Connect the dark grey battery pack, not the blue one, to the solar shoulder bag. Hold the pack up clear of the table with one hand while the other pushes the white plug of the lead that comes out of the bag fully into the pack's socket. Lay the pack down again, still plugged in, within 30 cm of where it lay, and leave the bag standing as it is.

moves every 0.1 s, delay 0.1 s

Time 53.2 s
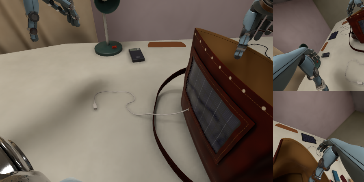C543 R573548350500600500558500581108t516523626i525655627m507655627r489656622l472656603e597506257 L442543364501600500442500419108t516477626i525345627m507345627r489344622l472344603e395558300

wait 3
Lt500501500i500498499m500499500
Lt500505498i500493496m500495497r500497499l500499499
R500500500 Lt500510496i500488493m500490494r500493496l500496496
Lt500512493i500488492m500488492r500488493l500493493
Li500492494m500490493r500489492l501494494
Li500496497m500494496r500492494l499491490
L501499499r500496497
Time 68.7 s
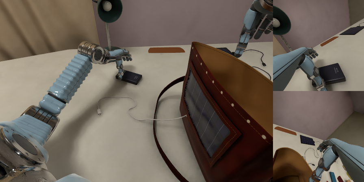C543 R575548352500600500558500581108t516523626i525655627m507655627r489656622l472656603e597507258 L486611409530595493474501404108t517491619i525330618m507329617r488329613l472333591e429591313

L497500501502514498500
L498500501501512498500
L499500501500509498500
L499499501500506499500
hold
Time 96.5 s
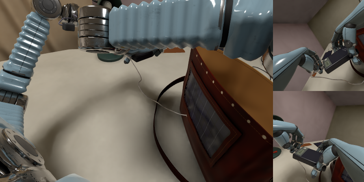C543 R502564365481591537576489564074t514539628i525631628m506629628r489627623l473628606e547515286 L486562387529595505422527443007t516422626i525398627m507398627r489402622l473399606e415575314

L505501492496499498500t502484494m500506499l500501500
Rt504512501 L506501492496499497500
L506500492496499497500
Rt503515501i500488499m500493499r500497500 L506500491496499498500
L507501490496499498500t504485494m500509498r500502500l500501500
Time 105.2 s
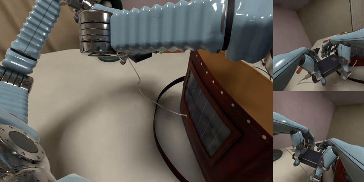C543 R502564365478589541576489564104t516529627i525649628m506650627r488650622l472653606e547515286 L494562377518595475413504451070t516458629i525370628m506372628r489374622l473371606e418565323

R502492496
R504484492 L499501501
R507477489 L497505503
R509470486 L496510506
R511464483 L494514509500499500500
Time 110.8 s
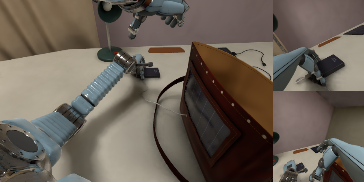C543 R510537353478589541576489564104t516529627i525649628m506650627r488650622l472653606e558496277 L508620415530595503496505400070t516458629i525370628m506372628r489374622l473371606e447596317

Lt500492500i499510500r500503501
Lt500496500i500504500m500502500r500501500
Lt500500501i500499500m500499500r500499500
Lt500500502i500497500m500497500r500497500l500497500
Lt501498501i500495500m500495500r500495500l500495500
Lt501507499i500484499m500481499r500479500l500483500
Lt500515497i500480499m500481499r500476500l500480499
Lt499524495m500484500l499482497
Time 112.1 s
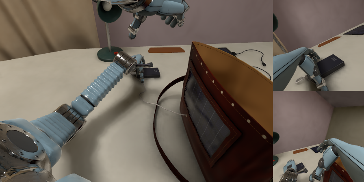C543 R510537353478589541576489564104t516529627i525649628m506650627r488650622l472653606e558496277 L508620415531595504496505400108t516480626i525348627m506348627r489347623l473348606e447596317

Lt500498500
Lt500497500
Lt500497499
hold
L500501499t499500500
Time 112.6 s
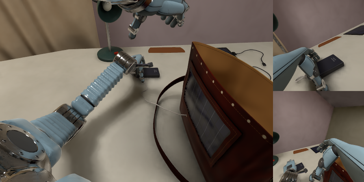C543 R510537353478589541576489564104t516529627i525649628m506650627r488650622l472653606e558496277 L508620415531595503496505400108t516474626i525348627m506348627r489347623l472346604e447596317

L500503499t500503500
L500499499
L500494499t500502500
L500485499
L500476499
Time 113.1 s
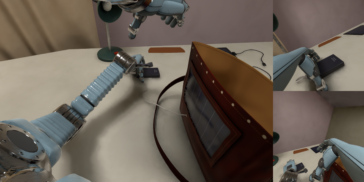C543 R510537353478589541576489564104t516529627i525649628m506650627r488650622l472653606e558496277 L508619415531595503496505400108t516474626i525348627m506348627r489347623l472346604e447596317

L496469495
L491463491
L486462488
L483464484
L483469484
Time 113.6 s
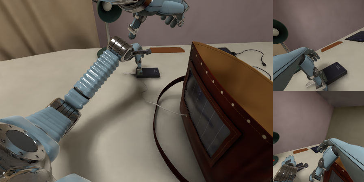C543 R510537353478589541576489564104t516529627i525649628m506650627r488650622l472653606e558496277 L505602411531595504496505400108t516475626i525348627m506348627r489347623l472346604e443592320

L485474487
L489481490
L493487493
L496492496
hold
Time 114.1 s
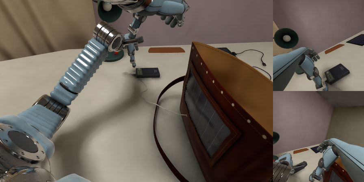C543 R510537353478589541576489564104t516529627i525649628m506650627r488650622l472653606e558496277 L497589405531595504496505400108t516475626i525348627m506348627r489347623l472346604e436588320

hold
hold
hold
hold
hold
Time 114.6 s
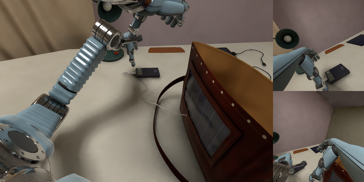C543 R510537353478589541576489564104t516529627i525649628m506650627r488650622l472653606e558496277 L497589405531595504496505400108t516475626i525348627m506348627r489347623l472346604e436588320

hold
hold
hold
hold
hold
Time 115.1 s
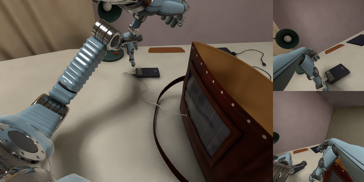C543 R510537353478589541576489564104t516529627i525649628m506650627r488650622l472653606e558496277 L497589405531595504496505400108t516475626i525348627m506348627r489347623l472346604e436588320

done
